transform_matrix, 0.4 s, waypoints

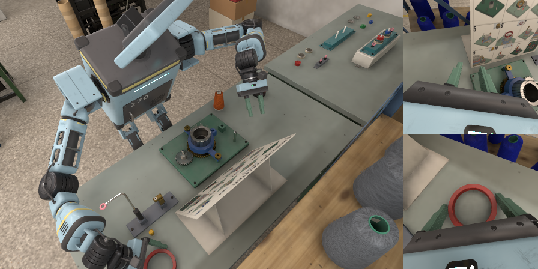R 678 -365 867, 49 50 -71, 71 -70 0, 110. L 529 243 1034, 63 -31 -71, -45 -89 -1, 38. Base. Camera 911 -336 1750, -49 38 -78, 66 75 -4
right matrix: 0.504 0.710 0.492 0.678 0.504 -0.704 0.500 -0.365 0.702 -0.004 -0.712 0.867; gripper: 0.110
left matrix: 0.631 -0.454 0.629 0.529 -0.330 -0.891 -0.313 0.243 0.702 -0.010 -0.712 1.034; gripper: 0.038
base: 0.000 0.000 0.000

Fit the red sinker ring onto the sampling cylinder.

right matrix: 0.504 0.709 0.493 0.678 0.503 -0.705 0.500 -0.365 0.702 -0.004 -0.712 0.868; gripper: 0.098
left matrix: 0.631 -0.454 0.629 0.529 -0.329 -0.891 -0.313 0.243 0.703 -0.010 -0.712 1.034
